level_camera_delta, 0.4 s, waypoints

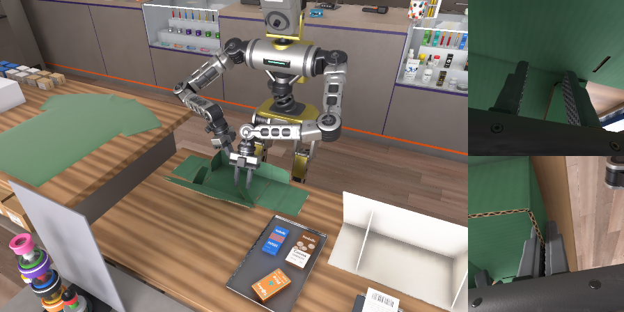R -46 836 1156, 30 94 -16, 49 -1 87, 3. L -6 849 994, -16 90 -40, 91 -3 -42, 38. Base. Camera 892, -3 58 81, 100 4 0

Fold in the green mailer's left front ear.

R500500500501500500497 L546434527505501500462 B500500500
